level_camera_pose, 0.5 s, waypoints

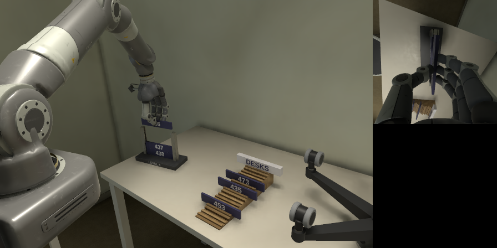R -168 453 1185, 6 99 11, 51 -12 85, 1, tips 0 -13 175, 30 11 178, 0 11 177, -30 10 178. Base. Camera 652, -3 38 93, 100 8 0
R458613546506599511551488585001t500500500i500500500m500500500r500500500 B500500500

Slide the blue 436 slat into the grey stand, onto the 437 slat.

R458622546506599511551487585000t500535479i500478490m500480491r500479490
